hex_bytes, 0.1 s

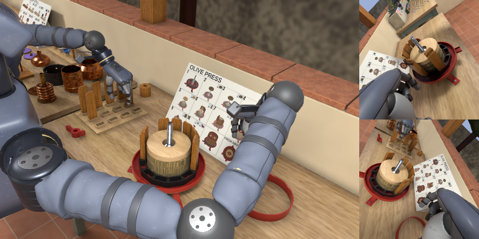R 185 512 660, 0 100 0, -27 0 96, 49, tips 15 3 125, 15 90 125, 6 44 75, -10 40 66, -22 39 60. L -193 599 1013, 1 100 0, -88 1 47, 40, tips 15 -9 124, 15 -84 125, 6 -44 73, -10 -41 64, -21 -39 59. Base. Camera 833, 2 56 83, 100 -4 0

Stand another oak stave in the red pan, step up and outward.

8008008008008008007D58008008008008008008008008008008008008008008007A296383B7FB800888960800800800800800800800800800800800800800800800800800800
